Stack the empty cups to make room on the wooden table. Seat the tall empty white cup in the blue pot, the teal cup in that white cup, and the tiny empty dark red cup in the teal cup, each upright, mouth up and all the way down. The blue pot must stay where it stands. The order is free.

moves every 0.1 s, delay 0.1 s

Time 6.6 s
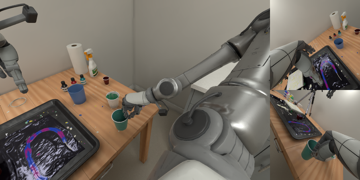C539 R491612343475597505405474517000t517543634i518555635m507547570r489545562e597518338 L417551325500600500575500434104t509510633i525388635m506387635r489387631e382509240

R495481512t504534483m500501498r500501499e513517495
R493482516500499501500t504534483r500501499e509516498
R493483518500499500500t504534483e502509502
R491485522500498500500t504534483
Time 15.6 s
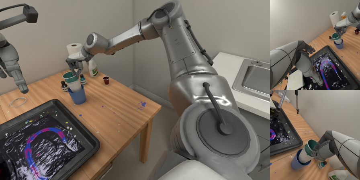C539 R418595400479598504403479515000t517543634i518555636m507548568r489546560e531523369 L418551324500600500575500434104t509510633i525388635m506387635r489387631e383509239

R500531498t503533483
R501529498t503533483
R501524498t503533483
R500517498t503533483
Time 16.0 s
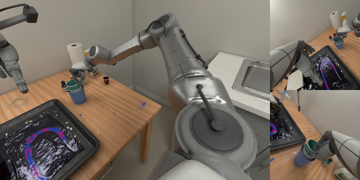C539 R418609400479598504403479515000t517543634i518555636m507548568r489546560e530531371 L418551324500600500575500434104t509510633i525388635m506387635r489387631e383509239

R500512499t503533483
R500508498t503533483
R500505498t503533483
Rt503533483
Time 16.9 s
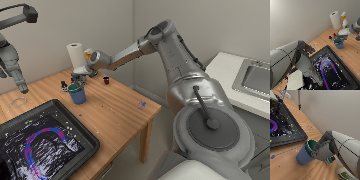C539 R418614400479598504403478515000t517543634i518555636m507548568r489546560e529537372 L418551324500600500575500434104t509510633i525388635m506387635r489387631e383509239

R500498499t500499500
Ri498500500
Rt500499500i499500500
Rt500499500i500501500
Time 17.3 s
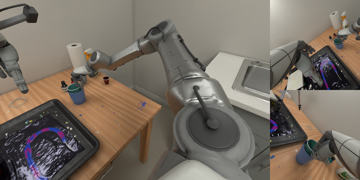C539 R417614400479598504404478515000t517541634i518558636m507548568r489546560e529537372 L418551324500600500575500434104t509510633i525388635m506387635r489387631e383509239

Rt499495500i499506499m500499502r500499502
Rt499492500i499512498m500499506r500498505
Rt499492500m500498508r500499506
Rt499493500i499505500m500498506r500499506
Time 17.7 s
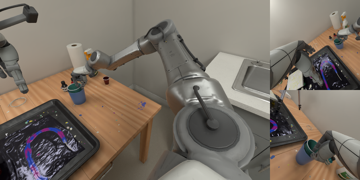C539 R417614400479598504404478515001t516537634i517561635m507547570r489545562e529537372 L418551324500600500575500434104t509510633i525388635m506387635r489387631e383509239

Rt499495500m500500506r500499506
Ri500498501m500501504
Rt500499500i500498500m500501504r500499503
hold
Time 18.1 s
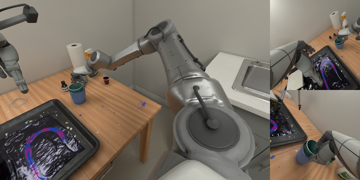C539 R417614400479598504403478515010t515530634i517567636m507546578r489544570e529537372 L418551324500600500575500434104t509510633i525388635m506387635r489387631e383509239

Rt500501501r500500501
Rt500501501
Rt500502501
hold
R500498498t500501500
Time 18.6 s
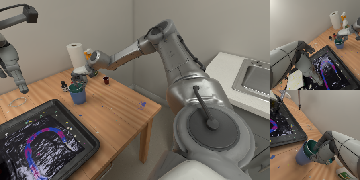C539 R417614400479598504403478515008t515532635i517566635m507547580r489543571e529536372 L418551324500600500575500434104t509510633i525388635m506387635r489387631e383509239

R499497498
R498496499
R498494499t500499500i500501500
R500489501500501500500t499497500i499504500
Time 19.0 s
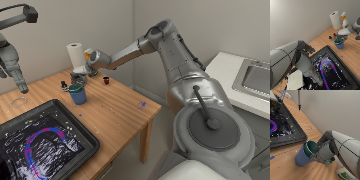C539 R417613400479598504403478515007t516533635i517566635m507547580r489543571e529536372 L418551324500600500575500434104t509510633i525388635m506387635r489387631e383509239

R503483504500502499500
R509487516499505498500
R516497531499510497500t500501500i500501500
R521506542498513495500
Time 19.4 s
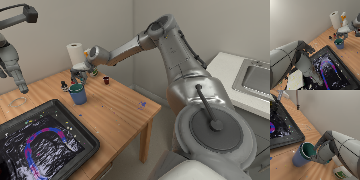C539 R418609403480598504404480518011t515530635i516569635m507547580r489543571e529532371 L418551324500600500575500434104t509510633i525388635m506387635r489387631e383509240

R522509546498514495500
R522509547498514495500
R523509546498515495500
R524509546498515494500
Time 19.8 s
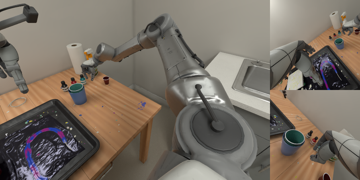C539 R428613422487599503408487537010t515532635i516569635m507547580r489543571e527532371 L418551324500600500575500434104t509510633i525388635m506387635r489387631e383509239

R523509546499515494500
R520509542499515495500
R517509534499515495500
R513509525499511496500e483523500
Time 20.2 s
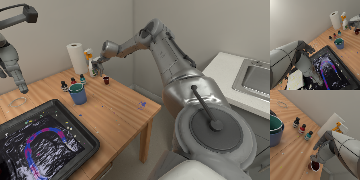C539 R436617439495600501416495554010t515532635i516569635m507547580r489543571e520536371 L418551324500600500575500434104t509510633i525388635m506387635r489387631e383509239

R509507518500506497500e487527501
R507507511501503498500
R503505504501502499500
R501502500
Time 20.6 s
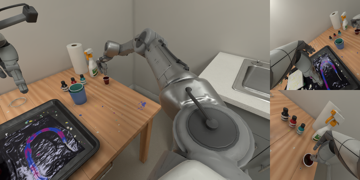C539 R442621450500600500424500565010t515532635i516569635m507547580r489543571e515544371 L418551324500600500575500434104t509510633i525388635m506387635r489387631e383509239

hold
hold
hold
hold
R501505499
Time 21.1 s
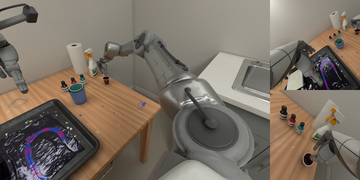C539 R442622450500600500424500566010t515532635i516569635m507547580r489543571e515544371 L418551324500600500575500434104t509510633i525388635m506387635r489387631e383509239

R501512499
R500516499
R500516499t501503500i500499500
R501513498t501506500i500495500
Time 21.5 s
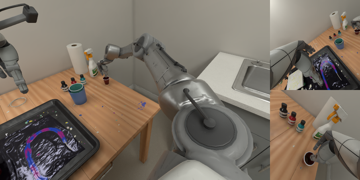C539 R442626451500600500424500566010t515532635i516569635m507547580r489543571e514548371 L418551324500600500575500434104t509510633i525388635m506387635r489387631e383509239

R501507498t501506500
R500502498t501506500i500495500
Rt501505500i501495500
Rt501505500i501495500
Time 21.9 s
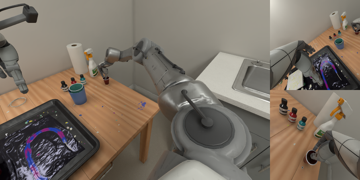C539 R442631451500600500424500566001t516538635i517564635m507547580r489543571e513552371 L418551324500600500575500434104t509510633i525388635m506387635r489387631e383509239

Rt501505500i501495500
Rt501505500i501495500
Rt500501500i500497500
Rt501513495i502487495m500500498r500500499
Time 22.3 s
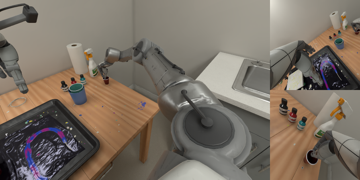C539 R442631451500600500424500566000t517543635i518560636m507547580r489543571e513552371 L418551324500600500575500434104t509510633i525388635m506387635r489387631e383509239

Rt503526488i504475487m500500496r500500497
Rt505535481i507468481
Rt504533482m500500496r500500497
R500497497t504533483i506467482m500500497r500500497
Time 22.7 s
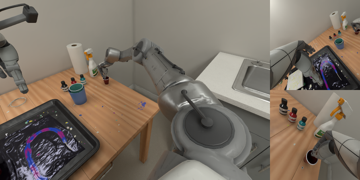C539 R442631451500600500424500566000t518545634i519558635m507547577r489543569e513552371 L418551324500600500575500434104t509510633i525388635m506387635r489387631e383509239

R501487497501499501500t504532484m500500497r500500497
R501475497501497502500t504533483m500500497r500500497
R500460496502494503500t504533483m500500497r500501497
R498452493502492504500t504533483m500500497r500501497
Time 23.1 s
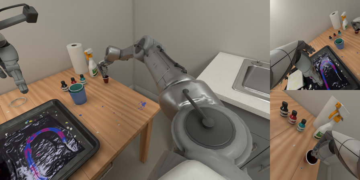C539 R442628451499600501424499565000t518545634i518558635m507547574r489543566e516548372 L418551324500600500575500434104t509510633i525388635m506387635r489387631e383509239

R492449485502491505500t504532483i507467481m500500497r500501497
R486453475502490505500t504532483m500501497
R478463465502490505500t504532483r500501498
R474475459502490505500t504532483m500501498
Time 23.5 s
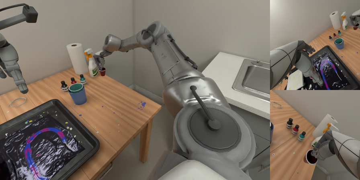C539 R438607446492600504416491554000t518546634i518558635m507547569r489545562e523536371 L418551324500600500575500434104t509510633i525388635m506387635r489387631e383509239

R470483455502491505500t504532483m500501499r500501499
R469486454502491505500t503532484r500501499
R469487453502491504500t503532484
R470488454502492504500t503532484
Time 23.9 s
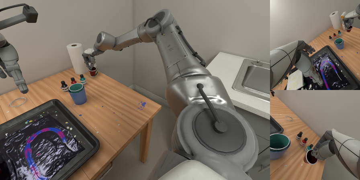C539 R426599428485599507411483542000t518546634i518558635m507549568r489546560e526528370 L418551324500600500575500434104t509510633i525388635m506387635r489387631e383509239

R472489456501492504500t503532484
R474490460501493504500t503532483
R480492469501494503500t503532483
R485494478501496502500t503532483
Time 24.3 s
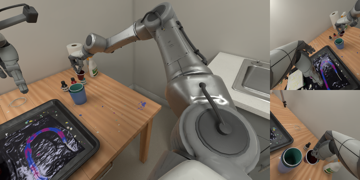C539 R415595413479598507408478532000t518545634i518558635m507549568r489546560e524524369 L418551324500600500575500434104t509510633i525388635m506387635r489387631e383509239

R492496486500497501500t503532484
R496497492t503532484
Rt503532484
R499498498500500501500t503532484
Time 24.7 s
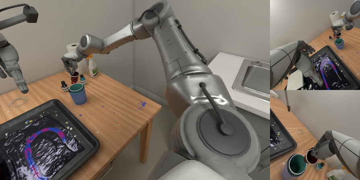C539 R409594405477597507407475527000t518546634i518558635m507549568r489546560e523523368 L418551324500600500575500434104t509510633i525388635m506387635r489387631e383509239

Rt503532484
Rt503532484
R501499498t503532484
Rt503532484
Rt503532484
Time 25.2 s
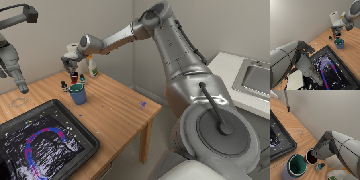C539 R409594405476597507407475527000t518545634i518558635m507549568r489546560e523523369 L418551324500600500575500434104t509510633i525388635m506387635r489387631e383509239

Rt503532484
R500500497t503532484
R500505492500500499500t503532484
R501511487500500498500t503532484
R501519489t503532484
R501525493501500499500t503532484
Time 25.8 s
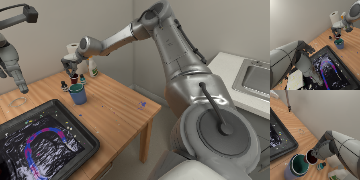C539 R409596402477597507407476527000t518545634i518558635m507549568r489546560e522522368 L418551324500600500575500434104t509510633i525388635m506387635r489387631e383509239

R500529496t503532484
R500529498t503532484
R500528499t503532484
R501524498t503532484
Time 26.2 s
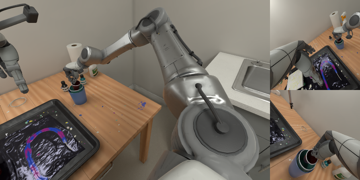C539 R409608401478597507406477527000t518545634i518558635m507549568r489546560e521529370 L418551324500600500575500434104t509510633i525388635m506387635r489387631e383509239

R501519498t502532484
R500513498t502532484
R500509498t502532484
R500507499t502532484
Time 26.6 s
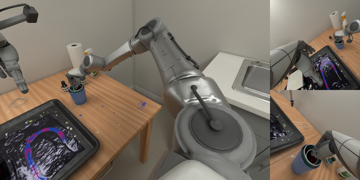C539 R409617401478597507406477527000t518545634i518558635m507549568r489546560e520535371 L418551324500600500575500434104t509510633i525388635m506387635r489387631e383509239

Rt502532484
Rt502532484
R500498498t502532484
Rt502532484
Rt502532484i507466480
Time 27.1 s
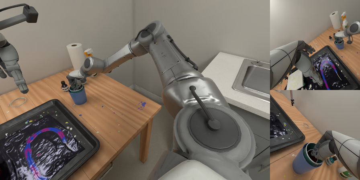C539 R409619401478597507406477527000t518545634i518558635m507549568r489546560e520537371 L418551324500600500575500434104t509510633i525388635m506387635r489387631e383509239

Rt502532484
R501498499t500517493i503482492
R502498498t500501500i499500500
R503497498t500499500i500501500
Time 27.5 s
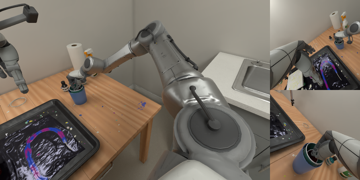C539 R409619401478597507406477527000t518545634i518558635m507549568r489546560e520537371 L418551324500600500575500434104t509510633i525388635m506387635r489387631e383509239

R503495498
R502493498t500500499i500500499
R502492497t500500499
R501487497t500498500i500502500
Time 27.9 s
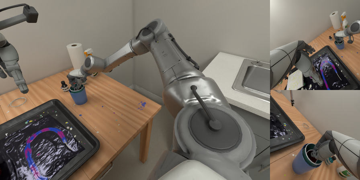C539 R410618401478597507407476527000t517543634i517560636m507549568r489546560e521536371 L418551324500600500575500434104t509510633i525388635m506387635r489387631e383509239

R501480498t499493500i499506500m500499503r500499503
R501471498t498489500i499511500m500499504r500499506
R502460497t498488500i499512500m500499508r500499507
R505454492t498489500i499511500m500499504r500499506
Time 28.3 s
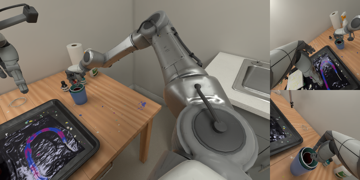C539 R411608400477597508407476527007t516535634i517568635m507548571r489545564e522530370 L418551324500600500575500434104t509510633i525388635m506387635r489387631e383509239

R510451486i500506500r500499505
R514456481m499500502r500499504
R515463479m499501504
R514473481
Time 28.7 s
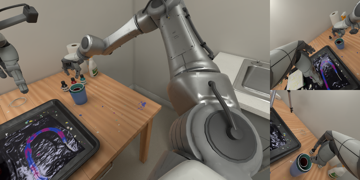C539 R415590395477597508407476527019t515526634i517576635m507547576r489544570e527514366 L418551324500600500575500434104t509510633i525388635m506387635r489387631e383509240

R511481485m500500502
R507488490m500500502
R503492494
R502496496m500500502
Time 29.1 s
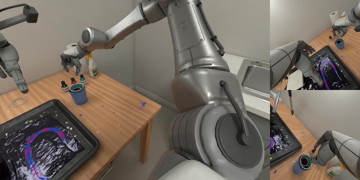C539 R419583390477597508407476527020t515526634i517576635m507547579r489544571e531504362 L418551324500600500575500434104t509510633i525388635m506387635r489387631e383509240

hold
hold
hold
hold
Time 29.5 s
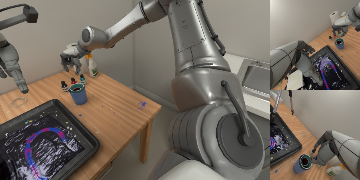C539 R419582390478597507407477527020t515526634i517576635m507547580r489544571e532503361 L418551324500600500575500434104t509510633i525388635m506387635r489387631e383509240

hold
hold
hold
hold
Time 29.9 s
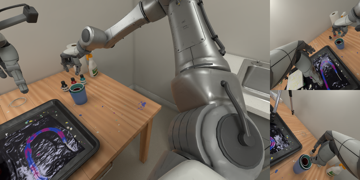C539 R419582390478597507406477527020t515526634i517576635m507547580r489544571e532504361 L418551324500600500575500434104t509510633i525388635m506387635r489387631e383509240

hold
hold
hold
R500498498
done
